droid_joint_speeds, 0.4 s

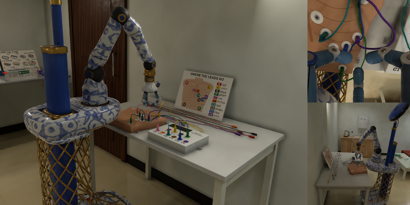R joints 63 21 39 135 -27 31 110, 340 -151 144, 0 -1 -100, -38 -92 1, 23, tips 0 -20 132, 17 11 133, -17 9 133. Torso joints 591. Base. Camera -761 -1250 614, 69 67 -28, 70 -71 3

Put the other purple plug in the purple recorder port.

[-0.01, -0.01, 0.00, 0.01, 0.00, 0.00, 0.01, 0.83, 0.000, 0.000, 0.000, 0.000, 0.000, 0.000, 0.000, 0.000, 0.000, 0.000, 0.062, -0.172, 0.000]
